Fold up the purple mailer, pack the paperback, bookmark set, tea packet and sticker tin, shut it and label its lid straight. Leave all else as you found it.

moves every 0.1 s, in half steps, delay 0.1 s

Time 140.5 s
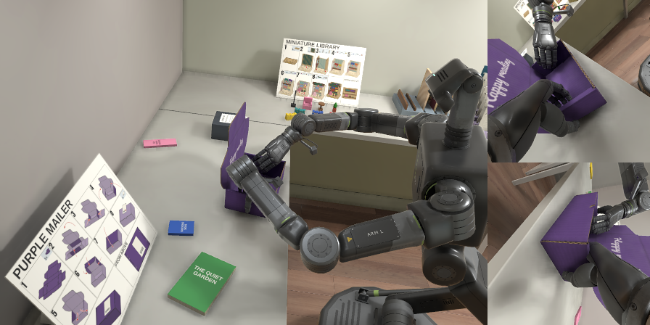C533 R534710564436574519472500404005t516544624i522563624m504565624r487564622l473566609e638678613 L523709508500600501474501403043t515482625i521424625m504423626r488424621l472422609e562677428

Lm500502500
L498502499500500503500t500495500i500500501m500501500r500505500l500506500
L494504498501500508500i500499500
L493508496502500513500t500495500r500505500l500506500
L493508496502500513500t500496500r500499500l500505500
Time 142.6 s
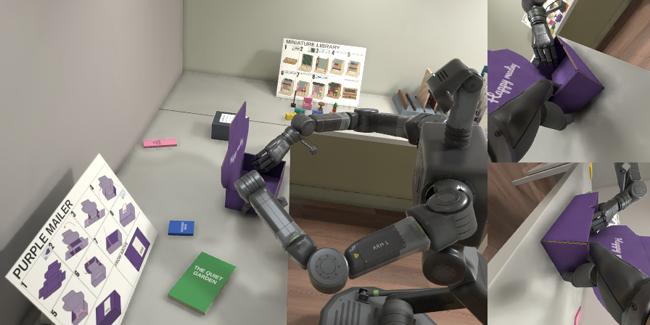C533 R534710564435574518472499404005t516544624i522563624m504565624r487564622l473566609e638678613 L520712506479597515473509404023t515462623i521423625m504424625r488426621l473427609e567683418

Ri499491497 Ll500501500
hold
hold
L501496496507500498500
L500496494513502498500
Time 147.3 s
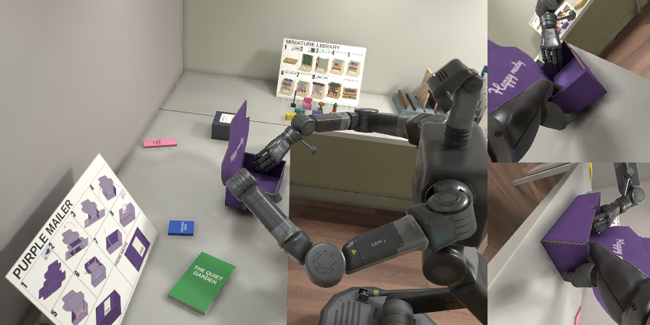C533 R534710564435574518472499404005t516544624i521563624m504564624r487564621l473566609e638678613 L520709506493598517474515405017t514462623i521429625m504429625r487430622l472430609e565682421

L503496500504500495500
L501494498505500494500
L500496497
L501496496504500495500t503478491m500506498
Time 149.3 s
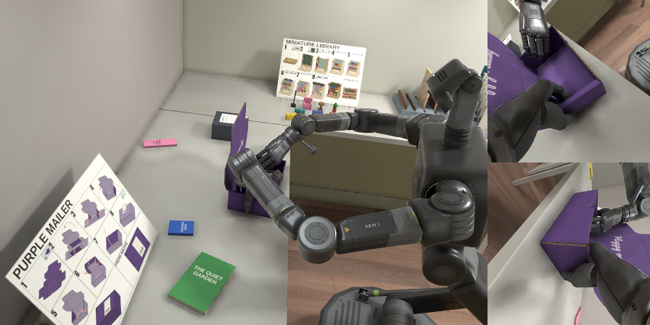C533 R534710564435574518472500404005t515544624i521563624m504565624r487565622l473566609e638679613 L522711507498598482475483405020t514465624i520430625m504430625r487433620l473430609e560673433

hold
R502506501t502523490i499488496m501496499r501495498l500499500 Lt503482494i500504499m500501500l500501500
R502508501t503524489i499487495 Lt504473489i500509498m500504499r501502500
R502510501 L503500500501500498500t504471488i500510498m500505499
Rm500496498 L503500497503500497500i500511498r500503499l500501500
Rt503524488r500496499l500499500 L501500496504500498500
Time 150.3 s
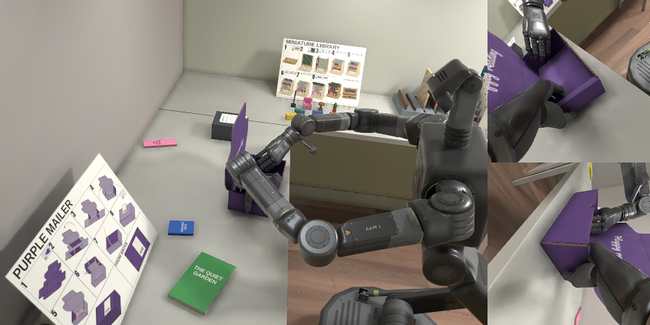C533 R534711564435574518472499404004t515544624i521563624m504564624r487565621l473565609e638679613 L522711505501599488475489404016t515460624i520429625m504429625r487431621l473432609e561674431

L499498492510498498500t504477490i500513497
L499498492511498496500
L498498490511500496500
L498498490513500498500i500514496m500508497r501505499l500501500
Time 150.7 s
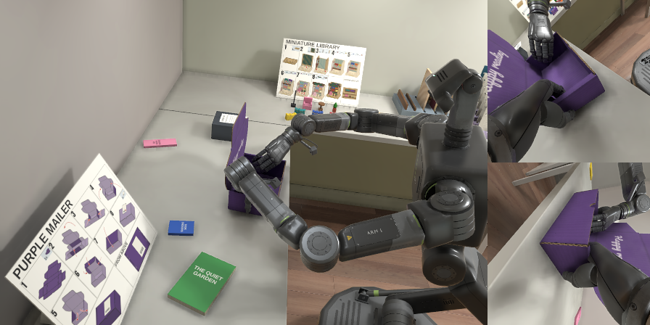C533 R534711564435574518473499404004t515544624i521563624m504564624r487565621l473565609e638679613 L522711505503600496475497403013t515458623i520429625m504429625r487431621l473432609e562676428

L498498490513498498500
L499498492513498498500t503482492i500515496m500509498
L498498490513498498500
Rt504524489i500486495m500496499 L498498490513498498500
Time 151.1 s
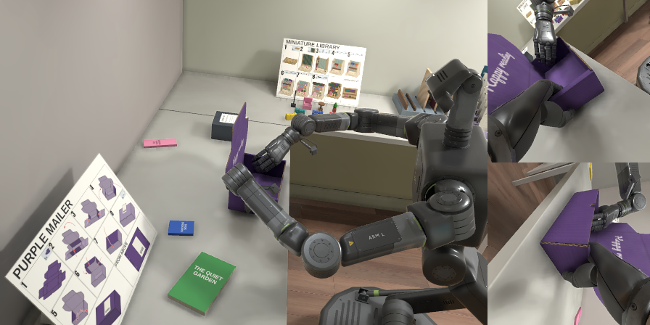C533 R534711564435574518473499404004t515544624i521563624m504564624r487565621l473565609e638679613 L522712504504600504475505403010t515455622i520430625m504430626r488431621l473432609e563679425

L498496490512498495500i500515496m501509497r500506498l500502500
L498496493511500496500
hold
hold
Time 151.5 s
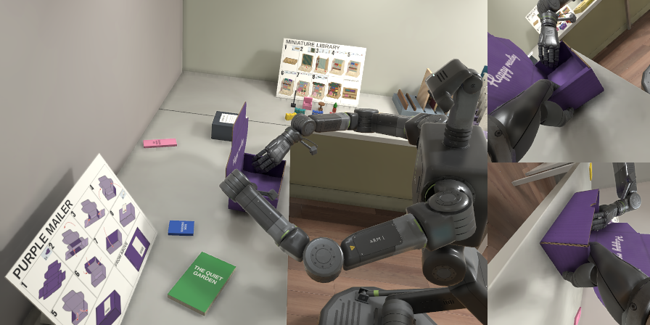C533 R534711564435574518473499404004t515544624i521563624m504564624r487565621l473565609e638679613 L522712503506599511475512404005t515453621i521433625m504433625r488433620l473432609e564680424

hold
L503496497501496514500t502491497i500510497m500505498l500502500
L506496500501494530500t502495499i500509498m500504499r500504499
L507494501502492537500t501496499i500507498m500503499r500499501l500503500
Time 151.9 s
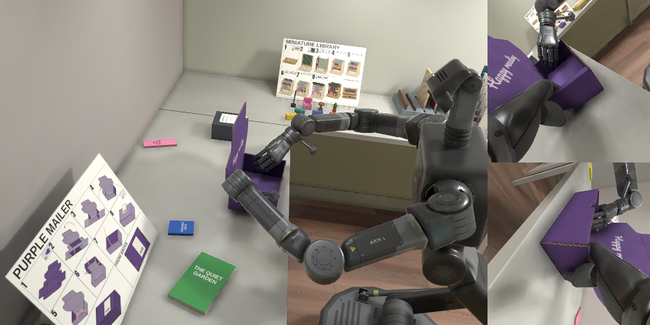C533 R534711564435574518473499404004t515544624i521563624m504564624r487565621l473565609e638679613 L522711503497599510476509403005t515453622i521434624m504433625r488434620l473433609e565681420

L507496504503492540500t501496499e514504457
L507496504503494540500i499505499
L507496504503496540500t501495498i499504499m500502499
L505496504504496538500t500495498
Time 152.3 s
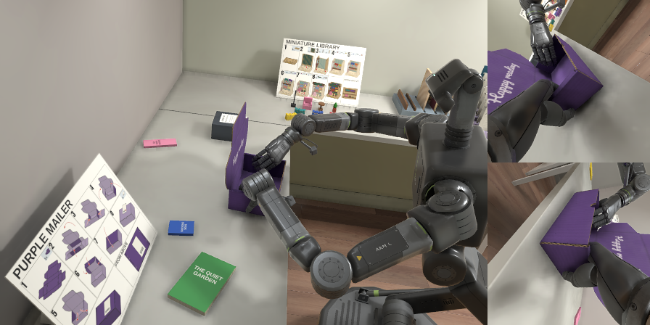C533 R534711564435574518473499404004t515544624i521562624m504564624r487565621l473565609e638679613 L522711504470595510478503402006t516456623i521435624m504434625r488433621l473435609e568682412

L505496504507498538500i500502499
L505498504507498538500m500501500
L505498504507498538500i500501500l501501500
L505498504505498539500
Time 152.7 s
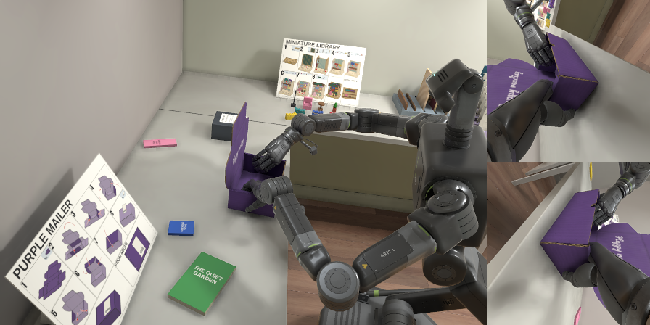C533 R534711564435574518472499404004t515544624i521562624m504564624r487564621l473565609e638679613 L522710504446583513479501402007t517457623i521436624m504435625r488433621l473435609e572685407

L505498504505498537500t498493498
L503504503504500522500l499500500
L500510503502502510500
L500516503t498491497m500502500l499500500
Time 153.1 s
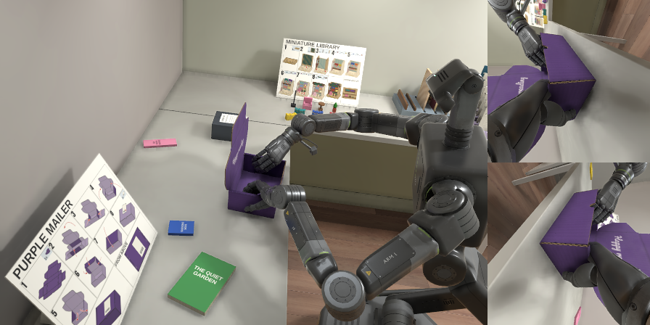C533 R534711564435574518472500404004t515544624i521562624m504564624r487565621l473565609e638679613 L522710505433573514480501402007t517458624i521436624m504435625r488433621l473435609e574687404

L499522502l500501500
Rt505524489i499487495l500498500 L499528502t498490496i500501500
L499534502t498491497m500501499
Lt500489496
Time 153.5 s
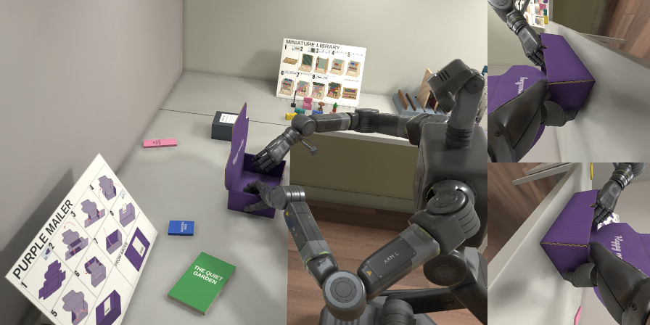C533 R534710564435574519472500404004t515544624i521562624m504564624r487565621l472565609e638679613 L522711505433573514480501402007t515458624i521437624m504437624r488433621l473436609e575688404

hold
L497530500
hold
hold
R500500500502492501500t504519492i500490497m500498500 L499520502t502490496
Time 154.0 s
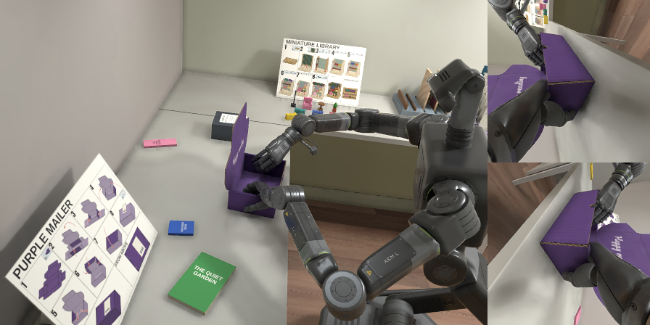C533 R534711564435574519472500404004t515544624i521562624m504564624r487564621l472565609e638679613 L522711505434574514480501402006t514458624i521437624m504437624r488433621l473436609e574688405

R500492500502484501500t504515494i500492498m500499500r500497499l500499500 L500510503m500499500
R500492500t503513495i500494498m500501500 L500502503499502504500t501491497i500499500
R501494498497494503500t501512495i499496498l500501500 L502494504
Rt500511496i499497499r500499500 L503492503500502503500
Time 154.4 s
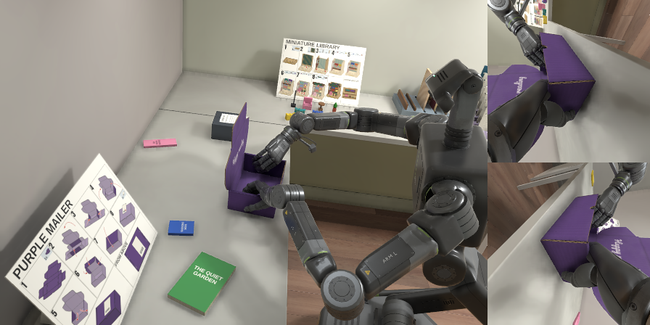C533 R534710564434574515478501402006t517543625i521562624m504565624r487563621l473564609e638678613 L522710505434574513480500402007t515458624i521436624m504436624r488433621l473436609e574687405

Rt500510496
Rt500510497i500498500 Lt501492497
Rt500509497i500498500
Ri500499500 L503500503
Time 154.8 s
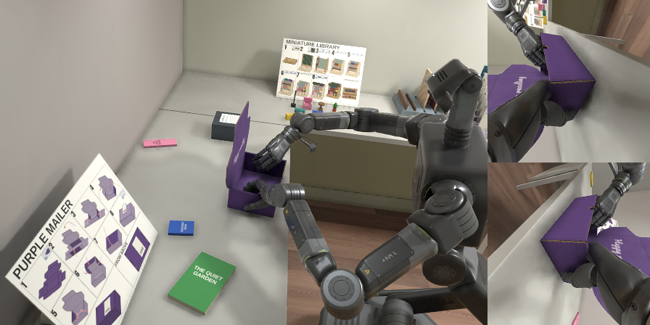C533 R534710564433573514479500402007t516542625i521563624m504565624r487563621l473565609e638678613 L522710505433573514479500402007t516458624i521436624m504436624r488433621l473436609e574687405

R501500498t500513495i500497499l500499500 L503502503t501488496i500502500m500501500
R502504501500500503500t500514495i500496499m500499500 L503508503t501487495i500503500m500502500
R502510501502500504500 L503512503
R502514501 L502516504t501487495
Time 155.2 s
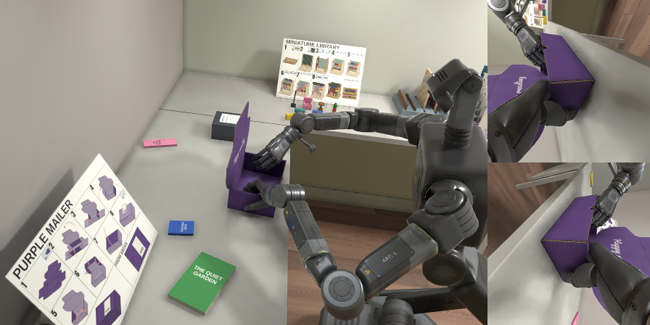C533 R534710564433572515478500402006t516543625i521563624m504564624r487563621l473564609e639678614 L522710505433573514480500402006t516457624i521437624m504436624r488433621l473436609e574687405

R500518500 L500516503i500502499
R500524500
R500526500
R499532502t500515494i500498499
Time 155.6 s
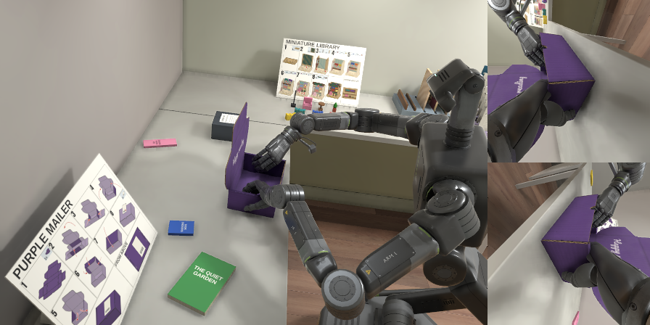C533 R533710564433573515478500402006t516543625i521563624m504564624r487563621l473564609e638679613 L522711505434574514480500402006t515457624i521437624m504436624r488433621l473436609e574687405

R499534502
hold
hold
hold
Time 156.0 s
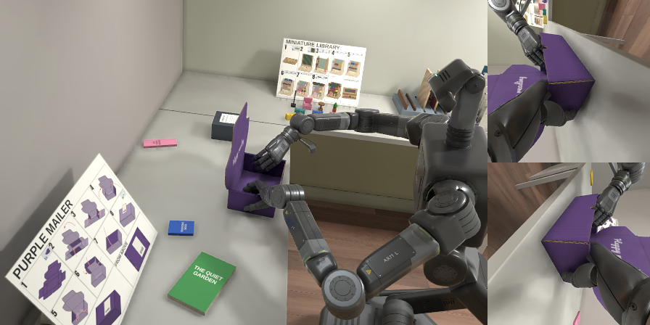C533 R533711564434574515478500403006t515543624i521563624m504564624r487563621l473564609e638679613 L522711505434574514480500402006t515457624i521437624m504436624r488433621l473436609e574687405

R499524502t501508498i500499500r500499500 L502504504500502503500t501493498i500501500m500501500
R502514501t501500500i500499500r500499500 L500496506t500499500i500499500m500501500
R502504501t500499500i500501500m500501500r500501500l500501500 L499492507498502496500t500501500m500499500r500499500l500499500
R503496500t500499500i500502500m500502500r500502500l500502500 L499488507493500486500t500501500i500498500m500498500r500498500l500498500
R501490498500498497500t500499499i500503500m500503500r500503500l500503500 L498488506489498477500t500501499i500497500m500497500r500497500l500497500
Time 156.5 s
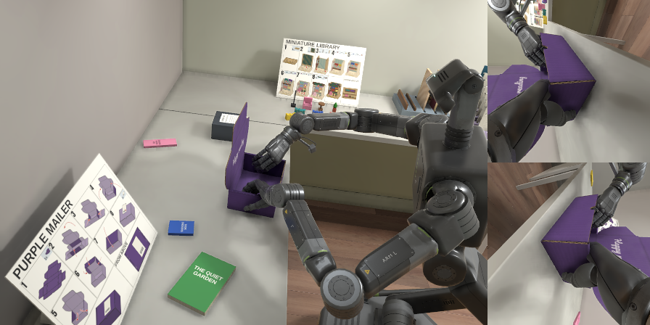C533 R533710564434574515478500402008t516540625i521564624m504565624r487564621l473564609e638678613 L521710506436575513480500402009t516460625i521436624m504436624r488432621l473436609e572686407

R500486497501500487500t500498499i500503500m500504500r500504500l500504500 L499490504487498470500t500501499i500497500m500496500r500496500l500496500
R498486496500502476500t499487499i500510501m500509501r500508500l500508500 L499490504486498464500t499513499i500490501m500491500r500491500l500492500
R497490497499502467500t500477499i500516501m500514501r500513500l500512500 L499492502485498463500t499524499i500485501m500486501r500487501l500488500
R497492497499502462500t500479499i500513501m500511501r500510500 L497494503486498464500t499520500m500489501l500491500
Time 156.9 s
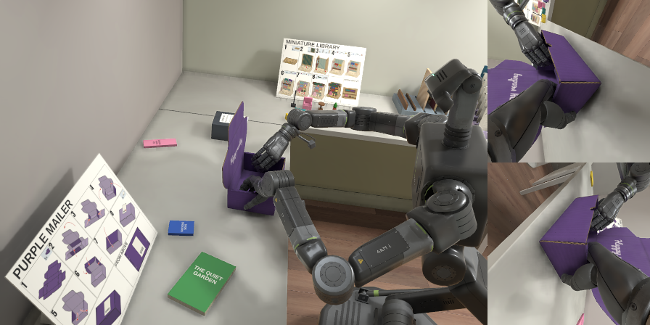C533 R533709564444581515478503402024t515533624i521571625m504572625r487571621l473571609e632675611 L521709507454589505480495402024t515468624i521428625m504429625r488425621l473429609e567681415

R497492497497502460500t500489500i500506500m500505500r500504500l500505500 L497494503486496464500t500510500i500494500m500496500r500496500
R497492497497504460500i500499500m500499500r500499500 L497494503486496464500i500501500m500501500r500501500
R496494499499504462500t500501501m500497500 L497494503485498466500i500503500m500503500r500503500
R496496499499502462500i500497500m500496500e444468461 L496496502485498466500i500504500r500504500
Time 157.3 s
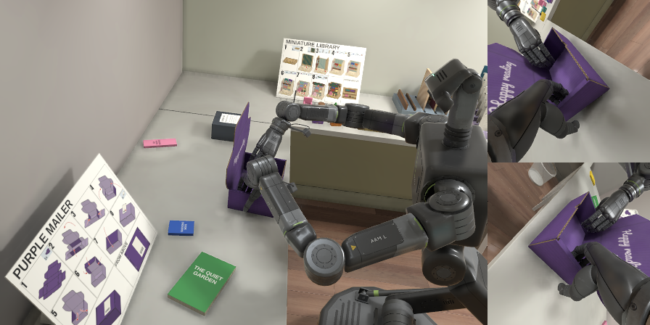C533 R533708564469594514478507403047t515517624i521580625m504579625r487577621l473579609e621670605 L521708507478597495480490402046t515483624i521420625m504422625r488419622l473422609e563677425

R495496496499502462500i500496500 L497496503485498466500i500503500r500504500
R495494496499504462500i500497500 L499496502490498478500r500503500
R497496497499504462500 Lr500502500
R498496499500502476500
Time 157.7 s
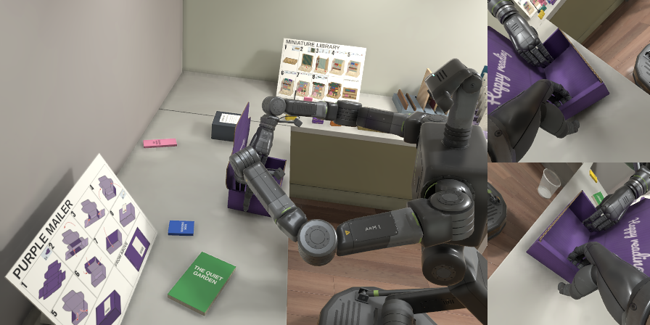C533 R533708564496599514479512403043t515518625i521576625m504576625r487577621l473579609e610664596 L521708508497599486479486403044t515483624i521424625m504424625r488423622l473422609e561673432

hold
R503498500
R503498500500500500500
hold
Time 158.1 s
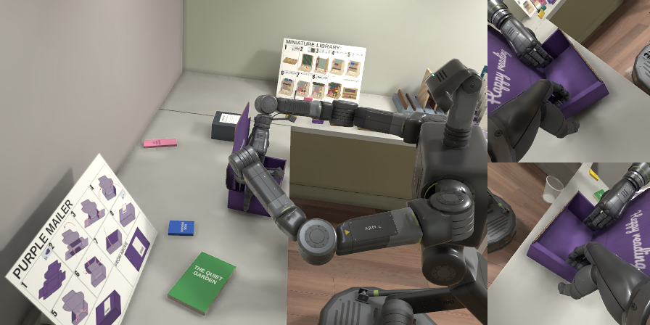C533 R533707563503599514479514403043t515518625i521576625m504576625r487577621l473579609e609663594 L521708507497599486479486403044t515483624i521424625m504424625r488424622l473422609e561673432

hold
hold
hold
L503500497
hold
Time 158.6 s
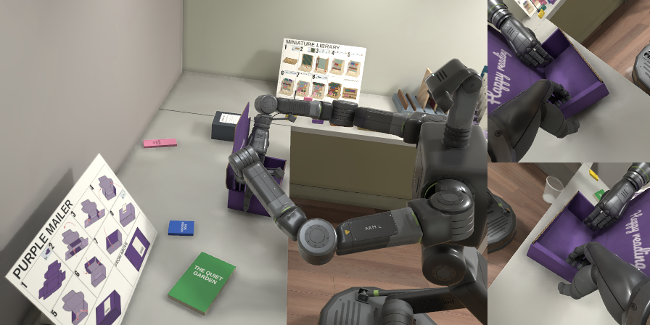C533 R533707563503599513479514403043t515518625i521576625m504576625r487577621l473579609e609663593 L521708507497599486479486403044t515483624i521424625m504424625r488424622l473422609e561673432

hold
hold
R504500501501500514500
R507502501502498531500
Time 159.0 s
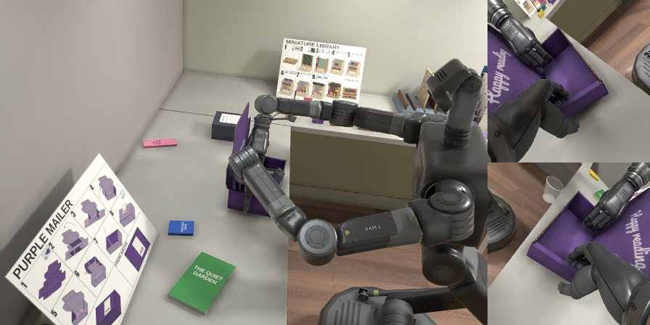C533 R533708563500599514479513403043t515518625i521576625m504576625r487577621l473579609e610664595 L521708507497599486479486403044t515483624i521424625m504424625r488424622l473422609e561673432

R509502502501498538500
R507500501501498538500
R507500501501498538500
R506502500501496538500
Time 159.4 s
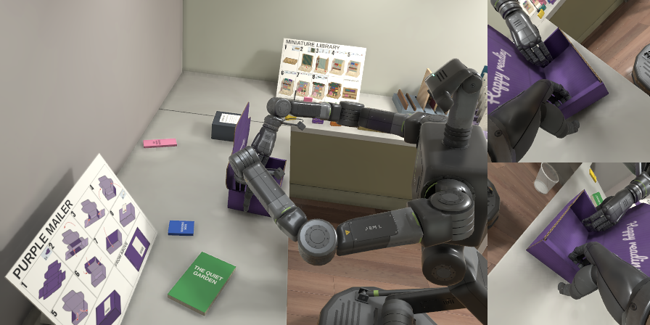C533 R533708564473595515477509403043t515518625i521576625m504576625r487577621l473579609e621669605 L521708507497599486479486403044t515483624i521424625m504424625r488424622l473422609e561673432

R507504501501496538500e550520534
R507504501502498537500
R507504501504498538500
R506504500501498538500 L501496498
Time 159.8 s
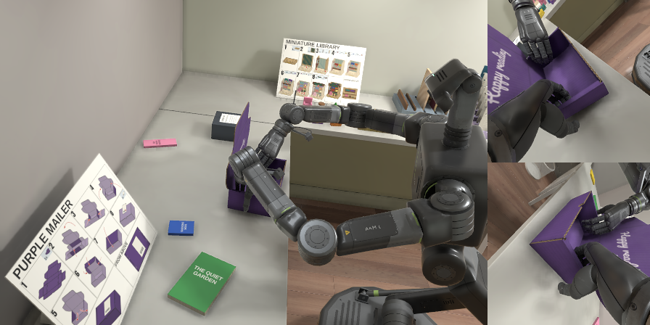C533 R533709564449584515477504403043t515518625i521576625m504576625r487577621l473579609e631673611 L521708507497599486479486403044t515483624i521424625m504424625r488424622l473422609e561673432

R504504501501498535500
R504506501501498530500
R502510501501498517500
R500514500
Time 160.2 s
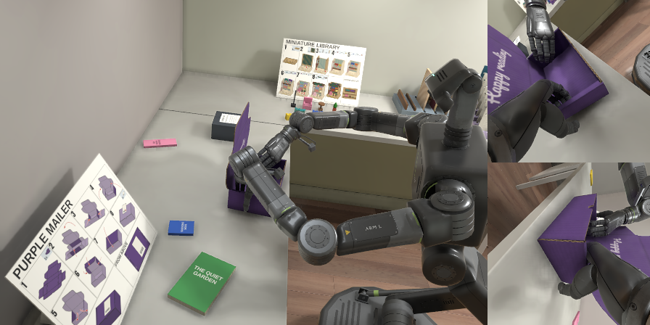C533 R533710565433572515478500402043t515518625i521576625m504576625r487577621l473579609e638678614 L521708507497599486479486403044t515483624i521424625m504424625r488424622l473422609e561673432

R499516502
R499522502
R500528503
R499532504
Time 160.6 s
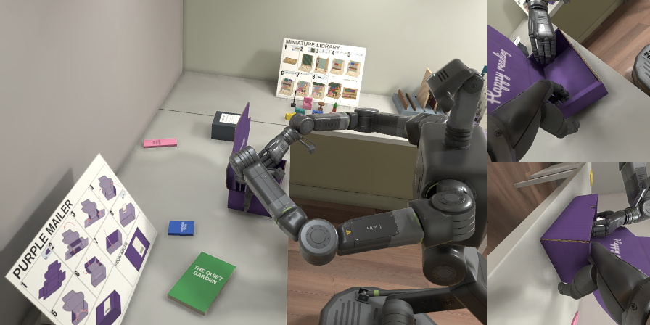C533 R533711564433572514478499402043t515518625i521576625m504576625r487577621l473579609e638678613 L522708507497599486479486403044t515483624i521424625m504424625r488424622l473422609e561673432

R499532504
R500530506503500503500
hold
hold
hold
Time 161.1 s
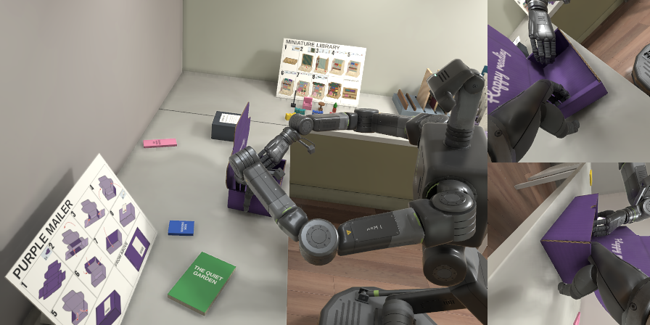C533 R533711564434574514478499402043t515518625i521576625m504576625r487577621l473579609e638679613 L522708507497599486479486403044t515483624i521424625m504424625r488424622l473422609e561673432

R500520506505500507500 L500474500t500506500i500494500m500494500r500494500l500494500
R500514506505500510500 L500448500t500512500i500488500m500488500r500488500l500488499
R502506504505500512500 L508424497t500516500i500484500m500484500r500485500l500486498e491462495
R502500504505498512500 L518420489500498500500t500518500i500483500m500483500r500484500l500487497e492462485
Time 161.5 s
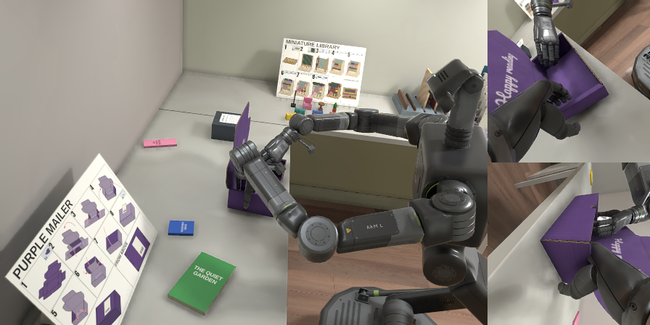C533 R532711565432572515478499403043t515518625i521576625m504576625r487577621l473579609e638679613 L522700507497599487479486403066t515493624i521412625m504412625r488412622l473410609e560669432

R503494503505498512500 L522428463502488501500t500516500i500486500m500483500r500484500l500488495e499474456
R504490501504498511500 L517444435504478501500t500513499i500490500m500487500r500490500l500491496e509490429
R510486498 L514460411504468501500r500492500l499493496e518498407
R515482495502500504500 L510470400506464500500i500496499r500495500l499496498
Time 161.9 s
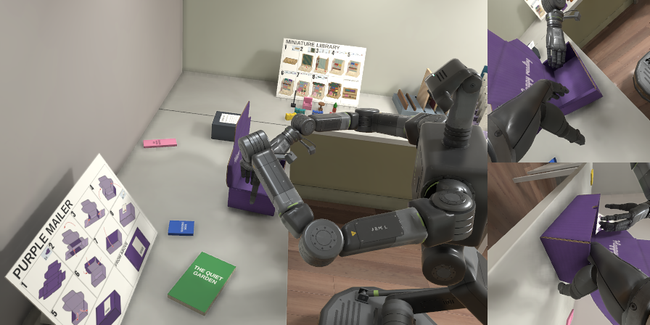C533 R533709565428568516479500402043t515518625i521576625m504576625r487577621l473579609e640678614 L525688496497599488493488401096t515511623i521397625m504395626r488396622l473398603e561666418

R521470494 L502482401506464500500
R525456493 L490490409504464501500
R532440491 L479502418504462501500
R538430490 L474510427504462501500
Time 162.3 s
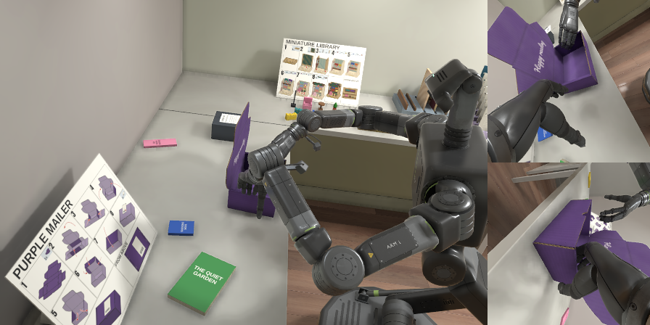C533 R538700563428567516478500402043t515518625i521576625m504576625r487577621l473579609e643675617 L524686477499600492519492402096t515512623i521394624m504394626r488393622l472396602e568667401

R537434498498504499500 L466516430502462501500
R533448502494508498500 L463520433502464501500
R523466510490518494500 L459520432504462501500
R517478515485528490500 L460518433504462501500
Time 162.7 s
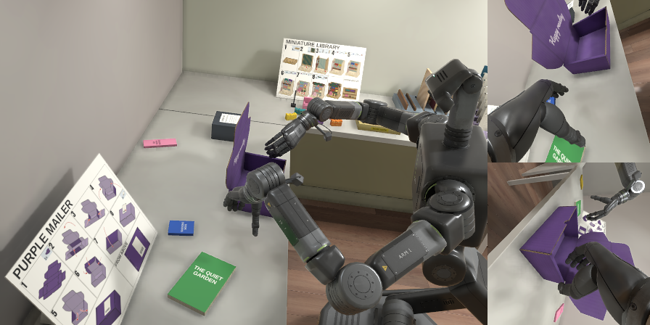C533 R544690564430569518472497404043t515518625i521576625m504576625r487577621l473579609e647671619 L516689463501600494545495411096t515512623i521394624m504394626r488393622l472396602e574668391

R513486519482534490500e509490505 L459516432502462501500
R511490521482534490500 L457514433503462503500
R511492523482534490500 L453512435503462503500
R513492525481534489500 L452510437503462503500e512492484
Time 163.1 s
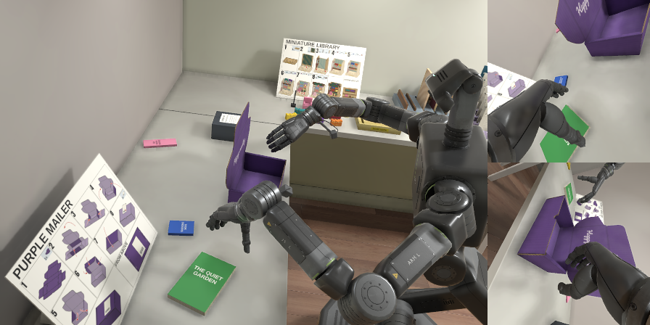C533 R547688568441577524450489414043t515518625i521576625m504576625r487577621l473579609e648670620 L507693449501600497567497426096t515512623i521394624m504394626r488393622l472396602e579668385

R512492526481534489500 L449510437503462503500
R513492525484532488500 L451510438503464503500
R513492525484534488500 L452512439503462503500
R513492525482534490500 L458516445502466501500
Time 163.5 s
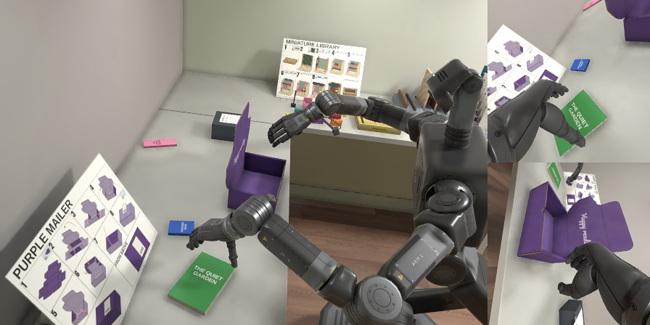C533 R549687574454585527430484431043t515518625i521576625m504576625r487577621l473579609e650669621 L496696436500600499585499447096t515512623i521394624m504394626r488393622l472396602e580667384

R512492526482534490500 L474528463502478501500
R512492526482532490500 L488540484502490501500
R512492526482532490500 L497530497
R512492526481534489500 L500512500
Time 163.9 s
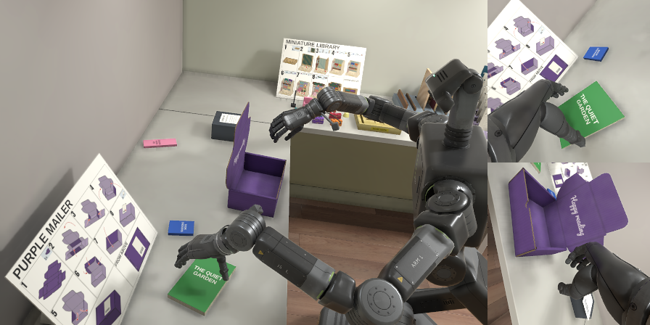C533 R552686579467591525415482451043t515518625i521576625m504576625r487577621l473579609e650669621 L492702431500600501590500456096t515512623i521394624m504394626r488393622l472396602e581669383

R513492527482534487500
R513492527484534488500
R512492526482534490500
R512492526482534490500
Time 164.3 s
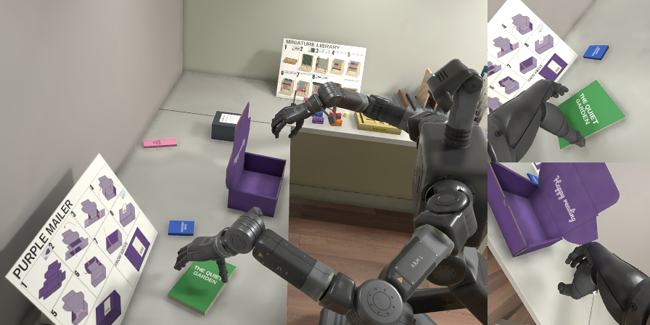C533 R555685584480596519404485476043t515518625i521576625m504576625r487577621l473579609e650668621 L492703431500600501590500456096t515512623i521394624m504394626r488393622l472396602e581669383

R513492527484532488500
R513492527484532488500
R513492527482532490500
R513494527482534490500
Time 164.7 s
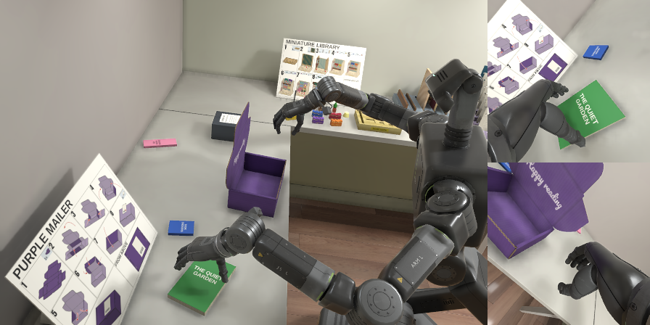C533 R557684589492599510400491500043t515518625i521576625m504576625r487577621l473579609e649667621 L492703431500600501590500456096t515512623i521394624m504394626r488393622l472396602e581669383

R513494527484534488500e496488502
R512494526484532488500
R508494518490520494500
R505496507
